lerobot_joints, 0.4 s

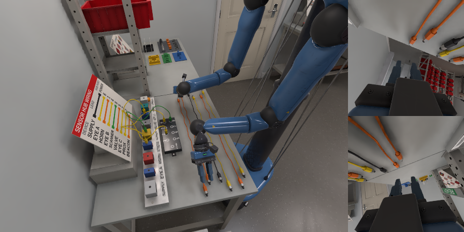R joints -14 4 87 -49 -100 -71, 457 -296 100, 2 -76 -65, 98 -11 16, 28. L joints -6 3 89 -49 -95 -76, 455 344 99, 2 76 -65, -98 -11 -16, 28. Torso joints 817. Base. Camera 598 640 814, -7 -70 -71, -98 17 -7
{"right_j1.pos": -13.6, "right_j2.pos": 4.3, "right_j3.pos": 87.4, "right_j4.pos": -49.4, "right_j5.pos": -100.1, "right_j6.pos": -71.5, "right_grip.pos": 30, "left_j1.pos": -6.2, "left_j2.pos": 2.7, "left_j3.pos": 89.4, "left_j4.pos": -49.3, "left_j5.pos": -95.1, "left_j6.pos": -76.3, "left_grip.pos": 30, "t1.pos": 816.6, "forward.pos": 0.0, "left.pos": 0.0, "turn_left.pos": 0.0}

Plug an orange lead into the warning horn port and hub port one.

{"right_j1.pos": -14.1, "right_j2.pos": 7.3, "right_j3.pos": 73.8, "right_j4.pos": -52.9, "right_j5.pos": -96.5, "right_j6.pos": -73.8, "right_grip.pos": 30, "left_j1.pos": -6.8, "left_j2.pos": 5.3, "left_j3.pos": 76.3, "left_j4.pos": -53.8, "left_j5.pos": -91.2, "left_j6.pos": -78.2, "left_grip.pos": 30, "t1.pos": 816.6, "forward.pos": 0.1, "left.pos": 0.0, "turn_left.pos": 0.0}
